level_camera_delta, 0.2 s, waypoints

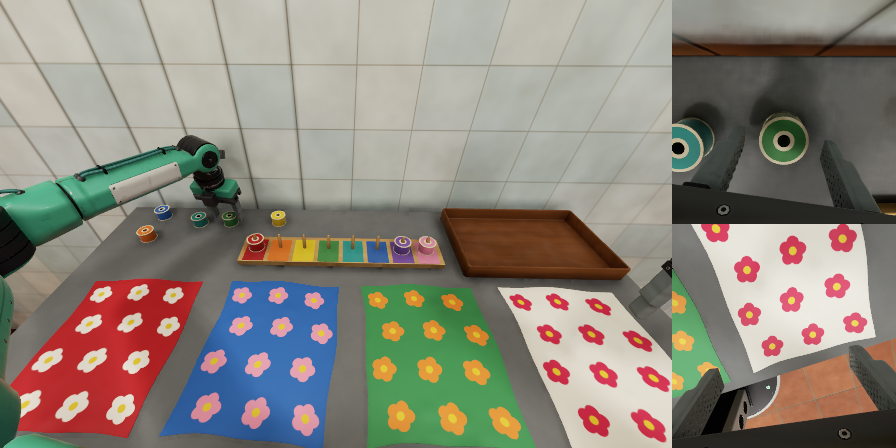R 455 315 202, 0 100 0, 98 0 -20, 110. L -310 490 643, 3 98 19, 98 1 -20, 66. Base. Head 11 39. Camera 526, 0 63 77, 100 0 0

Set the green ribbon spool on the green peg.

R500500500 L501514503500500500500 B500500500
